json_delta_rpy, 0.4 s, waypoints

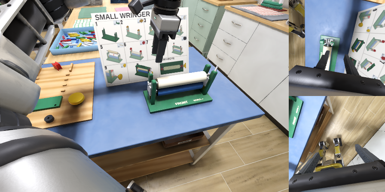R 297 -168 1120, 0 0 -100, 0 -100 0, 110. L 458 212 1054, -6 8 -100, 75 66 0, 45. Base. Head 32 47. Camera 108 42 1266, 58 36 -73, 53 -85 0

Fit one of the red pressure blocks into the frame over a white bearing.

{"right": {"position": {"x": -0.1, "y": -0.2, "z": -0.1}}, "left": {"position": {"x": -57.0, "y": 146.7, "z": 2.3}, "rotation": {"roll": 5.2, "pitch": 4.8, "yaw": -3.4}}, "base": {"forward": 0.0, "left": -0.1, "turn_left": 0.0}}
